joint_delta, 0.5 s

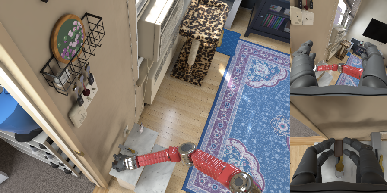R joints 53 25 -66 57 -149 43 -46, 704 -248 525, 54 -2 -84, -3 -100 0, 19, tips 18 -16 147, 18 19 147, -18 21 147, -18 -21 147. L joints 92 25 -32 139 -113 70 -26, 348 -48 1270, 39 -92 -7, -87 -39 29, 126, tips 18 74 147, 18 -74 147, -18 -74 147, -18 74 147. Torso joints 314. Camera 375 86 2138, 19 -47 -86, -92 -38 1

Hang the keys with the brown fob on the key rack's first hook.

R500499500498500499500481t500511500i500491500m500499500r500501500
